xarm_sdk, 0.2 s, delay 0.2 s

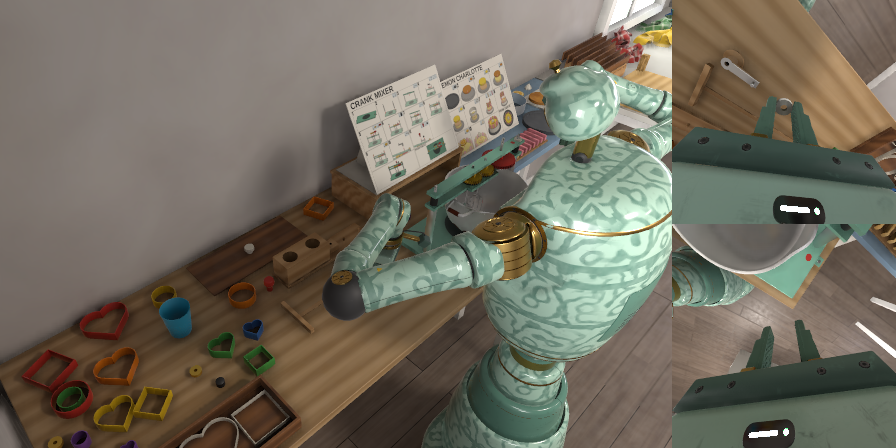R 256 -419 1118, -1 1 -100, 71 -71 -1, 31. L 325 260 976, 0 1 -100, -46 89 1, 22. Base. Camera -286 975 1943, 57 -51 -65, -67 -75 0
right.set_servo_cartesian([256.1, -419.5, 1118.3, -179.2, -0.4, 44.8])
right.set_gripper_position(238)
left.set_servo_cartesian([325.2, 259.6, 975.6, 179.5, 0.0, -152.3])
left.set_gripper_position(173)
base.move(0.0, 0.0, 0.0)

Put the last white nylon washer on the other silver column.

right.set_servo_cartesian([255.9, -419.5, 1118.4, -179.2, -0.4, 44.8])
left.set_servo_cartesian([354.5, 180.5, 1025.5, 179.9, -0.1, -151.5])
left.set_gripper_position(2)
base.move(0.0, 0.2, 0.0)
